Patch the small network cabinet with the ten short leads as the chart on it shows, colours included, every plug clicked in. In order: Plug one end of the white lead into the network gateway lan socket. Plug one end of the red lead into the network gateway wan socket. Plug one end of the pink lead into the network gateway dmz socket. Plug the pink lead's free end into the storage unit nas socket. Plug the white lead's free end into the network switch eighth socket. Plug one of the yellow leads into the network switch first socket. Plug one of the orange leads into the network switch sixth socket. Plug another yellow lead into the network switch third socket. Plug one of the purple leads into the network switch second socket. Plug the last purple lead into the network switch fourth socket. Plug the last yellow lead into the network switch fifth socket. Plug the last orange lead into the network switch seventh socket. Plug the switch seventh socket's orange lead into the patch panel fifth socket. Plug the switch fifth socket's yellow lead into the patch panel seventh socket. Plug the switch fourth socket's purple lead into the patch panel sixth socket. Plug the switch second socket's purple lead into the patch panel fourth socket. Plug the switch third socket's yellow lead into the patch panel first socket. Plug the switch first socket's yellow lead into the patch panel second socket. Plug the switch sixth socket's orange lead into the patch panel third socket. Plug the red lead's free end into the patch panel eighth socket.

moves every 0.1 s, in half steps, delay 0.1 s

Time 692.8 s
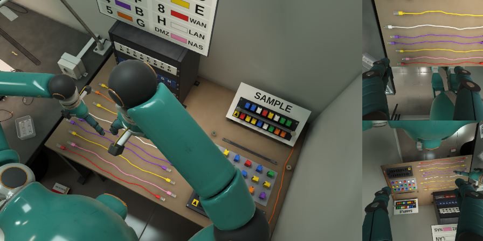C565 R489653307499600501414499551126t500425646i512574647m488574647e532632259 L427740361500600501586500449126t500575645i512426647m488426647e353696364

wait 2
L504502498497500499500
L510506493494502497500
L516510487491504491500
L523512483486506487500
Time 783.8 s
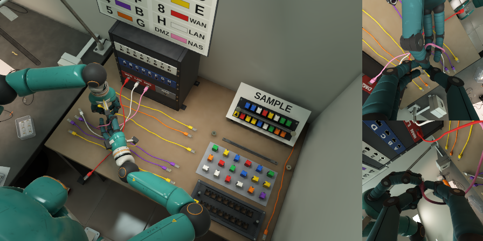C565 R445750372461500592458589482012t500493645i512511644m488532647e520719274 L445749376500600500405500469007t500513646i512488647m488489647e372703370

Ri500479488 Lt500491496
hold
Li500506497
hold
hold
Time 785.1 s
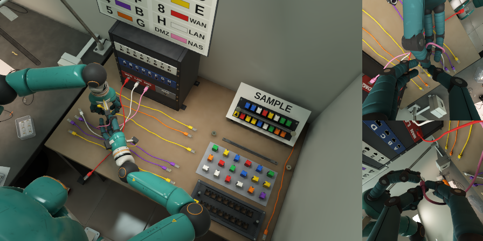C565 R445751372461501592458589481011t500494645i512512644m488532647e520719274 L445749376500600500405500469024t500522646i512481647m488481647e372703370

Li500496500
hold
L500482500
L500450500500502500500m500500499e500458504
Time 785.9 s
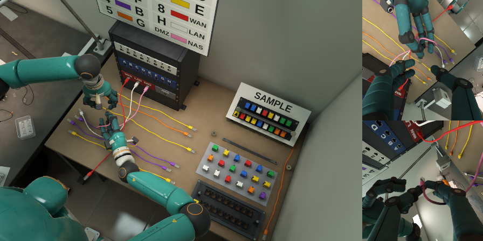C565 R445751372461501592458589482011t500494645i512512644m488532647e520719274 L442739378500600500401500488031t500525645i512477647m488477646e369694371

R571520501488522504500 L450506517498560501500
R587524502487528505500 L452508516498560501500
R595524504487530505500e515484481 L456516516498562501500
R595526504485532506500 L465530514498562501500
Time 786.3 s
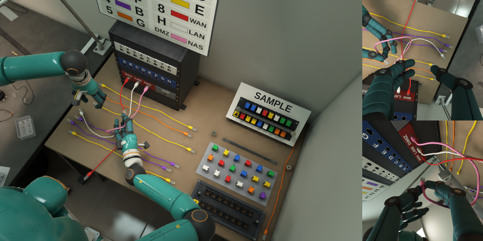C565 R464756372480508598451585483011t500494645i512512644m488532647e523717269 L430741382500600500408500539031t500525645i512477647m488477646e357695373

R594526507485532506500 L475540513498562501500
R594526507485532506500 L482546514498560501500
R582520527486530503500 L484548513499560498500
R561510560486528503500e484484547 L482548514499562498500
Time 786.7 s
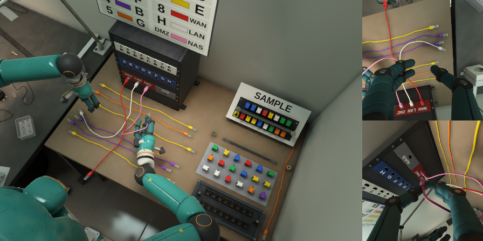C565 R483761374500518598444582486011t500494645i512512644m488532647e525715266 L426749384500600500430500572031t500525645i512477647m488477646e353699373

R538504577490522503500e474486561 L481550515498562501500
R525502573 L482550514498562501500
R519500558498502501500 L484548513500560500500
R515498542 L484548513500560500500
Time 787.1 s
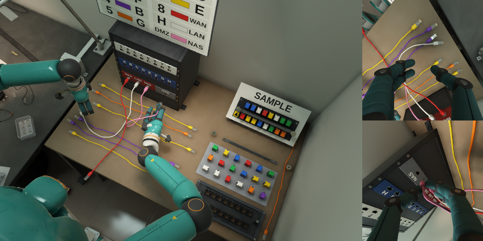C565 R492762389512523597441580488011t500494645i512512644m488532647e520713276 L422760388500600500470500595031t500525645i512477647m488477646e349703373

R509500525 L485548510500562500500
L487550509499562498500
L492552506499554498500
L496554502500540500500
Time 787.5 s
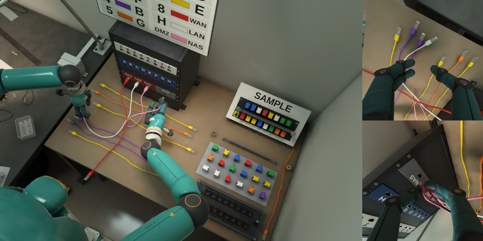C565 R493762394512523597441580488011t500494645i512512644m488532647e518714280 L419772390500600500519500598031t500525645i512477647m488477646e346708372

L499544498500524500500
L502518499500510500500
L500502500
L500500500
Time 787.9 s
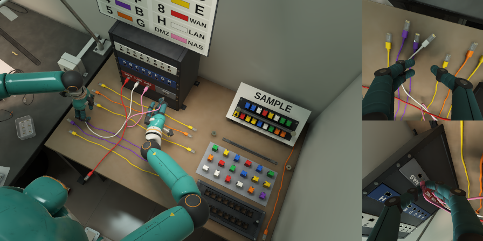C565 R493762394512523597441580488011t500494645i512512644m488532647e518714280 L419778390500600500530500595031t500525645i512477647m488477646e347711371

L500500500500500500500
R503502505501498502500 L500500500
R505502513501494502500
R507504517501494502500
R507502512
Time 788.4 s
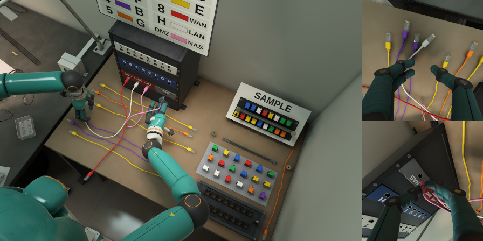C565 R494762396509523597441580487011t500494645i512512644m488532647e518715280 L419778390500600500530500595031t500525645i512477647m488477646e347711371

R505502509
R504500507
R503498505
R505496502
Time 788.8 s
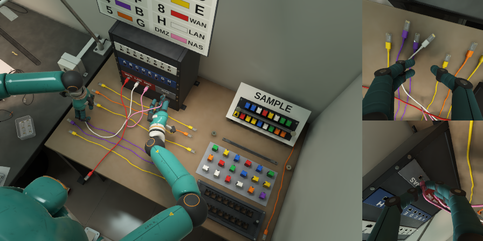C565 R495762397508523597441579486011t500494645i512512644m488532647e517715280 L419778390500600500530500595031t500525645i512477647m488477646e347711371

R507494501
R508494498
R504498500506504499500
R499502503514512497500
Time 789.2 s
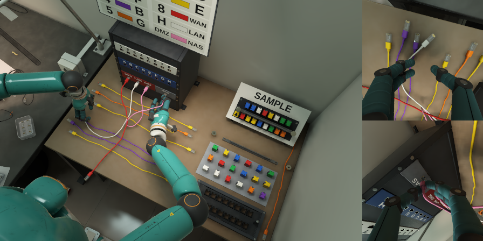C565 R496761397508522597441579487011t500495644i512513644m488532647e518715280 L419778390500600500530500595031t500525645i512477647m488477646e347711371

R496506505521518493500
R495508507525522491500
R494508510525524491500e455552522
R492510511524524490500e449548527
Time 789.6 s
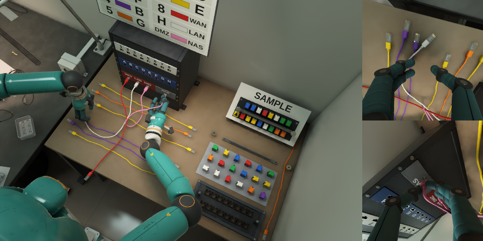C565 R495763398523507597444583507011t500495644i512513644m488532647e510726283 L419778390500600500530500595031t500525645i512477647m488477646e347711371

R493508508519518490500
R498504505
hold
hold
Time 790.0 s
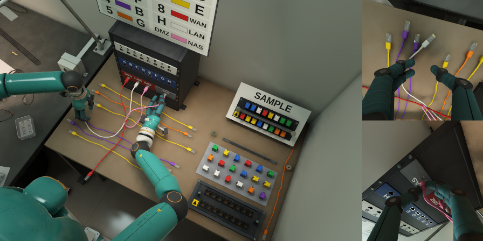C565 R494764399532495594450584522011t500495644i512513643m488532647e505731285 L419778390500600500530500595031t500525645i512477647m488477646e347711372

hold
hold
hold
R505502506505500497500
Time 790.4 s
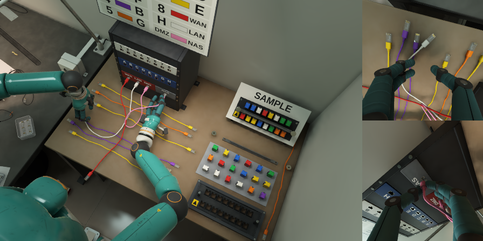C565 R494764399532495594450584522011t500495644i512513643m488532647e505732285 L419778390500600500530500595031t500525645i512477647m488477646e347711372

R509504509511498494500
R513502511
R512498514
R513496516
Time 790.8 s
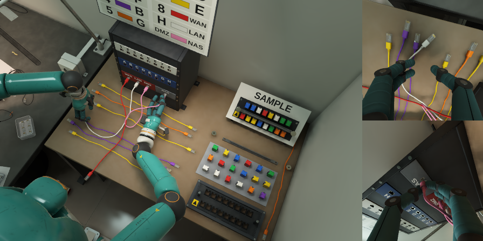C565 R495764400531490594451584525010t500495644i512513643m488532647e503733286 L419778390500600500530500595031t500525645i512477647m488477646e347711371

R516498517
hold
R515498515
hold
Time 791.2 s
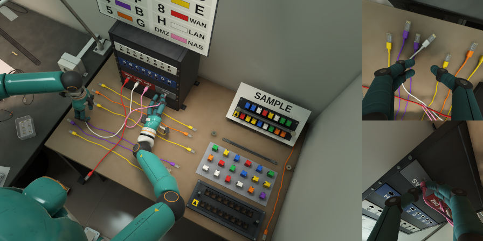C565 R495764400531490594451584525010t500495644i512513642m488532647e503733286 L419778390500600500530500595031t500525645i512477647m488477646e347711371

hold
R515498515
R516498517
R519498519
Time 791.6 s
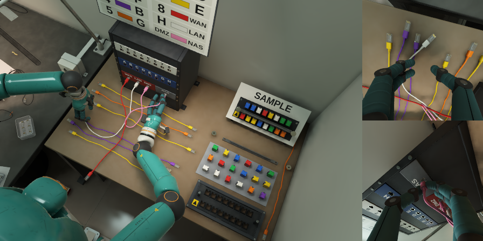C565 R495764401531490595451584525010t500496644i512513642m488532647e503733286 L419778390500600500530500595031t500525645i512477647m488477646e347711372

R521498523
R522496525
R522496525
R525496525
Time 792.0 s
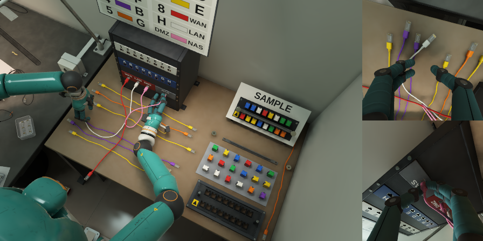C565 R495764401531490595451584525010t500496643i512513642m488532647e502733287 L419777389500600500530500595031t500525645i512477647m488477646e347711371

hold
R524496524501502497500
R522496520
R512498510
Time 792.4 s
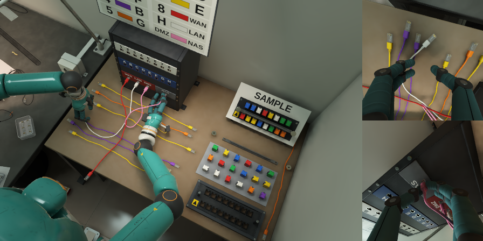C565 R496764402531490595452584525010t500496643i512513641m488532647e502733287 L419777389500600500530500595031t500525645i512477647m488477646e347711371

R503502496
R498502492
R497502490
R497502490500500500500
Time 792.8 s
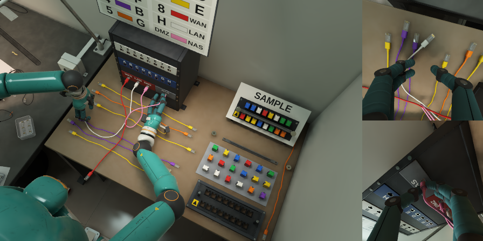C565 R495764401532490594452584525011t500495644i512513643m488532647e502733286 L419778390500600500530500595031t500525645i512477647m488477646e347711372

hold
hold
L498500501498486501500t500496500i500505499m500504500
L495500503498470501500
L493500504499464503500t500496500m500504500
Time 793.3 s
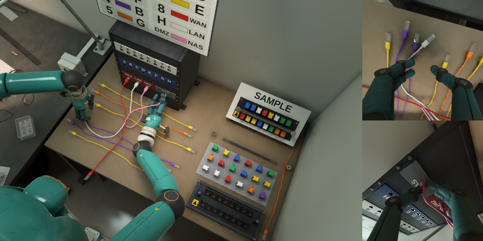C565 R495764401532489594452584526011t500495645i512513643m488532647e502734286 L419778391500600499523501597028t500523645i512479647m488478646e347712371

L493498504497464504500m500501500
L495498503497464504500t500495499i500504499m500503499
L492500502499464503500t500499500i500501500m500501500
L492500502498464501500t500496499i500503499m500504499
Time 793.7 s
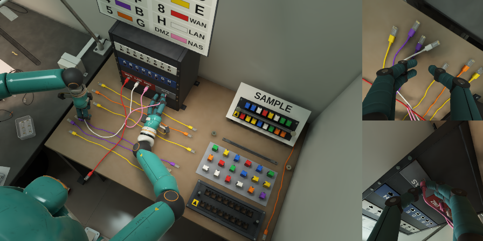C565 R495764401532489594452584526011t500495645i512513643m488532647e502734286 L417778391498600497499503600022t500520645i512482646m488481646e347712371

L493498504496464502500t500501501i500499501m500500501
L493498504497464504500
L493500504499464503500
L492500502499464503500
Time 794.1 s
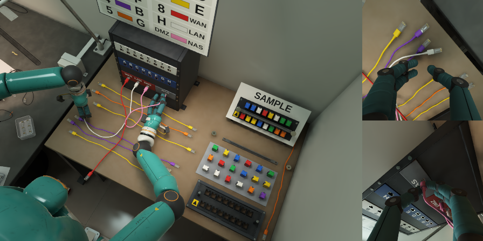C565 R495764401532489594452584526011t500495645i512513643m488532647e502734286 L416778392497600494472505596019t500519645i512482646m488482646e347713371

L492500502496464502500
L495500503496464502500
L493500504497464504500
L492500502499464503500
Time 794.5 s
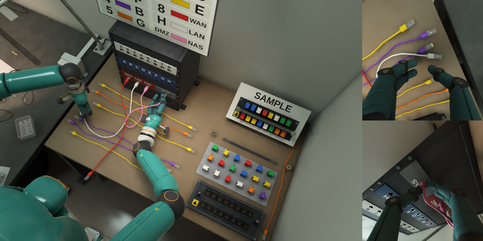C565 R495764401532489594452584526011t500495645i512513643m488532647e502734286 L414779393498600490443507582021t500519646i512482647m488482647e346714371

L494500501499464503500
L493498504498464501500
L493500504496464502500
L493500504497464504500
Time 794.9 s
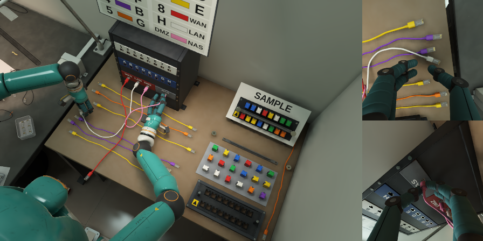C565 R495764401532489594452584526011t500495645i512513643m488532647e502734286 L413779394499599488423507563021t500519646i512482647m488482647e345715370

L494500501497464504500
L492500502499464503500
L493500504499464503500
L493500504498464501500e493496499
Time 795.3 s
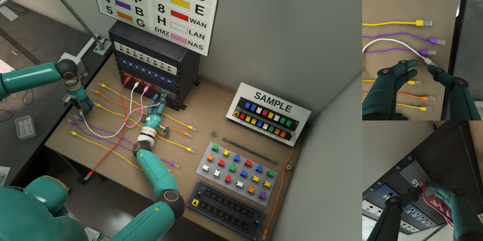C565 R495764401532489594452584526011t500495645i512513643m488532647e502734286 L411779395500599486410506543021t500519646i512482647m488482647e344716370

L492500502496464502500e491496500
L492498502497464504500
L492502502497466504500
L493498504498464501500
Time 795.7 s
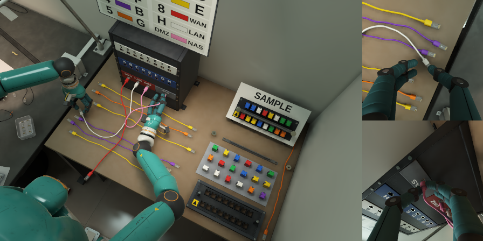C565 R495764401532489594452584526011t500495645i512513643m488532647e502734286 L410779396502599484401505516021t500519646i512482647m488482647e342715370

L492500502498464501500
L494500501497464504500
L495500503497464504500
L493500504498464501500
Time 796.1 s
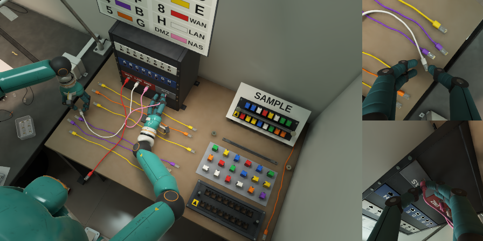C565 R495764401532489594452584526011t500495645i512513643m488532647e502734286 L408780397505598482401503485021t500519646i512482647m488482647e340717370

L492500502498464501500
L492502502497464504500
L494506501497466504500
L496524500498478501500
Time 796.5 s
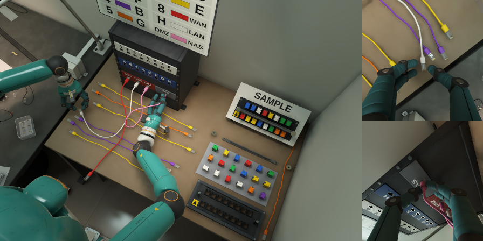C565 R495764401532489594452584526011t500495645i512513643m488532647e502734286 L407780398508598482408501462021t500519646i512482647m488482647e338717369

L497542499500492500500
L499542498500498500500
L500528500
L499514498
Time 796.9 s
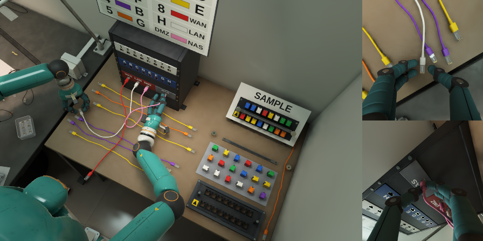C565 R495764401532489594452584526011t500495645i512513643m488532647e502734286 L406787398510598482412500452021t500519646i512482647m488482647e338721368

hold
hold
L496504497t500495500i500505500m500503501
L496502497
